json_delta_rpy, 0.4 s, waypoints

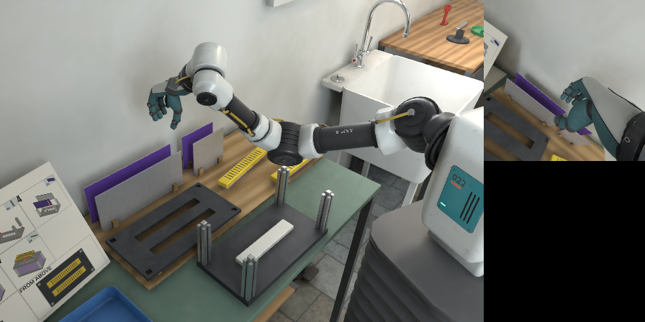R 477 -567 1177, 8 -9 -99, 50 -86 12, 39, tips 15 20 125, 21 74 126, 4 73 126, -13 74 122, -28 76 110. Base. Camera 733 339 1742, -38 -71 -60, -90 44 4

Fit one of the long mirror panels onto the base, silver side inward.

{"arm": {"position": {"x": -1.1, "y": -0.7, "z": 0.5}, "rotation": {"roll": 0.0, "pitch": -0.2, "yaw": 0.0}, "thumb": {"thumb_x": -0.4, "thumb_y": -0.3, "thumb_z": -0.1}, "middle": {"middle_x": 0.0, "middle_y": 0.3, "middle_z": 0.0}, "little": {"little_x": -0.5, "little_y": 0.2, "little_z": -0.1}}, "base": {"forward": 46.5, "left": 21.5, "turn_left": 1.6}}
